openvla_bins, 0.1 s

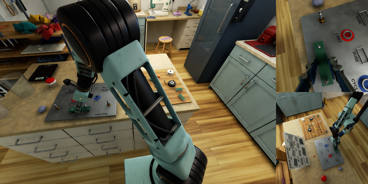R -352 90 661, -47 62 63, -8 -74 67, 29. Base. Camera 611, 0 -67 -74

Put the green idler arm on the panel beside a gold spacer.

128 130 129 128 128 128 39 128 128 128
